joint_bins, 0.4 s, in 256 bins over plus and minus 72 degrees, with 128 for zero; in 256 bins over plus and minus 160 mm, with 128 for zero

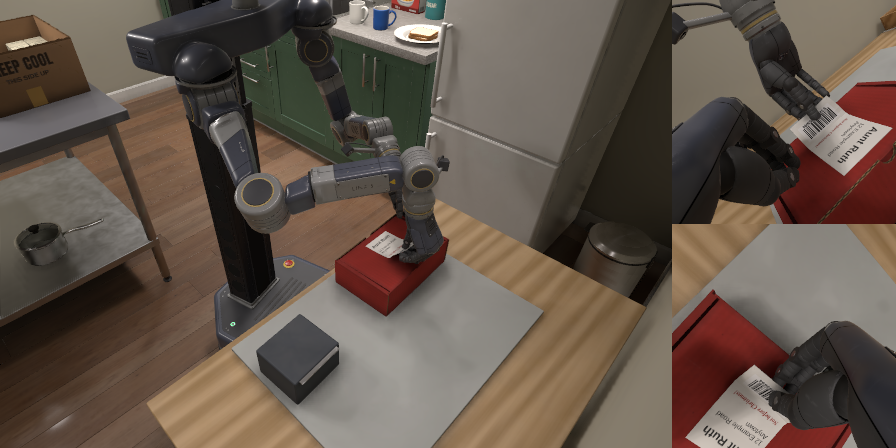R joints 27 74 -72 66 67 -92 42, 554 -145 915, -52 12 -85, 85 -8 -53, 0, tips 15 41 124, 21 53 125, 4 51 125, -12 48 122, -28 49 109. L joints 37 21 -72 108 19 -44 6, 489 -50 926, 37 -38 -85, -68 51 -53, 0, tips 15 -41 124, 21 -51 126, 4 -50 125, -12 -51 122, -28 -53 109. Torso joints 570. Base. Camera 793 -863 1618, -39 65 -65, 86 51 -1

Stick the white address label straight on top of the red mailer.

128 128 128 128 128 128 128 0 128 128 128 128 128 128 128 128 128 128 128 128 128 128 128 114 128 133 126 116 127 139 0 128 128 128 128 128 128 128 128 128 128 128 128 128 128 128 128 128 128 128
